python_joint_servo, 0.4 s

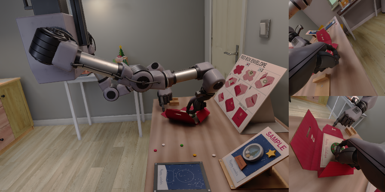R joints 55 -14 37 25 -99 -95, 596 -49 16, -1 -8 -100, -35 93 -7, 0, tips 33 78 95, 26 108 122, 5 41 64, -11 38 59, -27 36 55. L joints 15 2 103 49 -107 -71, 461 154 3, 4 -11 -99, -1 99 -11, 0, tips 33 -78 94, 26 -108 122, 5 -40 64, -11 -37 59, -27 -36 55. Torso joints 490. Base. Camera 315 -911 456, 3 94 -33, 99 -7 -10
right.servo_j([0.959, -0.246, 0.645, 0.428, -1.724, -1.661])
right.gripper.move(0.000)
right.move_thumb(0.033, 0.078, 0.095)
right.move_index(0.026, 0.108, 0.122)
right.move_middle(0.005, 0.041, 0.064)
right.move_ring(-0.011, 0.038, 0.059)
right.move_little(-0.027, 0.036, 0.055)
left.servo_j([0.258, 0.042, 1.796, 0.847, -1.875, -1.232])
left.gripper.move(0.000)
left.move_thumb(0.033, -0.078, 0.094)
left.move_index(0.026, -0.108, 0.122)
left.move_middle(0.005, -0.040, 0.064)
left.move_ring(-0.011, -0.037, 0.059)
left.move_little(-0.027, -0.036, 0.055)
torso.move(0.490)
base.move(0.000, 0.000, 0.000)

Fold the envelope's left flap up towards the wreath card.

right.servo_j([0.924, -0.263, 0.669, 0.359, -1.714, -1.663])
right.move_index(0.025, 0.102, 0.124)
right.move_middle(0.005, 0.040, 0.064)
left.servo_j([0.287, 0.092, 1.741, 0.996, -1.851, -1.341])
left.move_index(0.027, -0.111, 0.121)
left.move_little(-0.027, -0.037, 0.055)
torso.move(0.489)
